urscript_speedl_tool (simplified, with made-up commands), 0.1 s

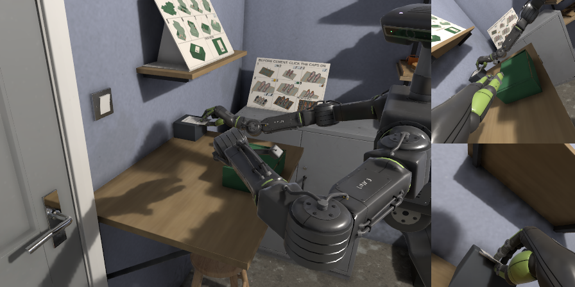R -41 514 1392, -82 47 34, -43 -88 19, 1, tips 15 37 125, 24 53 126, 7 53 126, -10 40 66, -21 39 60. L 67 475 826, 2 97 23, -9 23 -97, 29, tips 56 -104 74, 27 -144 96, 4 -154 102, -18 -145 98, -40 -123 85. Base. Camera 1515, 1 41 91, 100 -1 0

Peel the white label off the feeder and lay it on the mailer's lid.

right: speedl(in_tool([0.000, 0.000, 0.000, 0.00, 0.00, 0.00]), a=5)
right: rq_move(254)
right: set_thumb([0.011, 0.046, -0.038])
right: set_index([-0.016, -0.059, -0.028])
right: set_middle([0.001, -0.054, -0.025])
right: set_ring([0.000, 0.000, 0.000])
right: set_little([-0.003, 0.001, -0.011])
left: speedl(in_tool([0.000, 0.000, 0.000, 0.00, 0.00, 0.00]), a=5)
left: rq_move(178)
left: set_thumb([0.000, 0.000, 0.000])
left: set_index([0.000, 0.000, 0.000])
left: set_middle([0.000, 0.000, 0.000])
left: set_ring([0.000, 0.000, 0.000])
left: set_little([0.000, 0.000, 0.000])
set_base([0.000, 0.000, 0.00])
